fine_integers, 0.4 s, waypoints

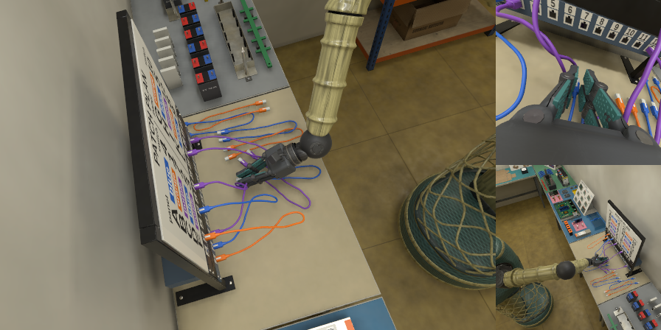R 900 -379 882, 90 -18 -40, -19 -98 0, 12. Base. Camera 981 39 1757, -11 -46 -88, -89 43 -12
90019,-37891,88213,25339,-2511,16584,1249,0,0,0

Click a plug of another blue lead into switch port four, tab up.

89949,-38921,98723,25249,-2398,16746,5,2,0,1
